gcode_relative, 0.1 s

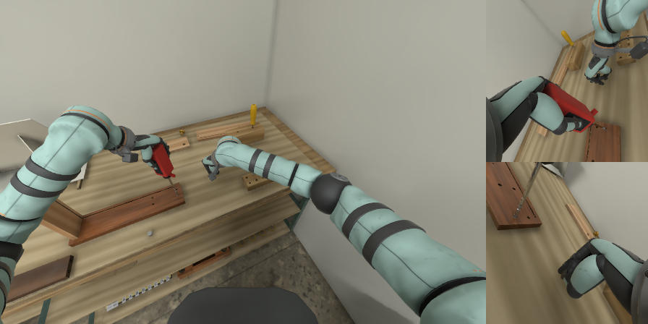R 538 123 73, 1 1 -100, 67 74 2, 0, tips 18 37 67, 15 41 105, 5 37 62. L 464 244 225, 0 -6 -100, -94 33 -2, 35, tips 12 -16 104, 15 -63 105, 2 -64 105. Base. Head 0 42. Camera 112 0 586, 69 0 -72, 0 -100 0

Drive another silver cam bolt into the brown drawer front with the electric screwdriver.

T2 G91 G1 X-0.4 Y0.3 Z-1.0 A0.0 B0.0 C0.0 S20.1
